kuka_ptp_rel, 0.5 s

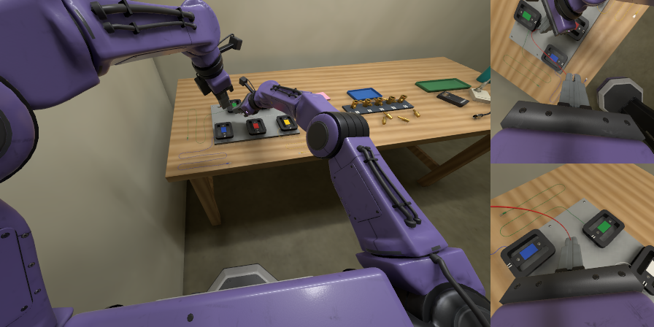R joints 107 -3 13 38 50 -42 106, 785 -50 84, 54 57 -63, 82 -54 21, 0. L joints 152 -10 24 72 18 -67 160, 591 -4 247, 31 -19 -93, -87 -46 -20, 3. Torso joints 628. Camera 125 -10 537, 61 -8 -79, -12 -99 0

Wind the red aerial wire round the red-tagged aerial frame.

R: PTP_REL {A1 -3.11, A2 -6.05, A3 -9.70, A4 -4.35, A5 -1.37, A6 4.08, A7 25.34}
L: PTP_REL {A1 -3.19, A2 -0.53, A3 -1.23, A4 -1.39, A5 -0.20, A6 3.21, A7 -0.46}
L: GRIP(0.2)
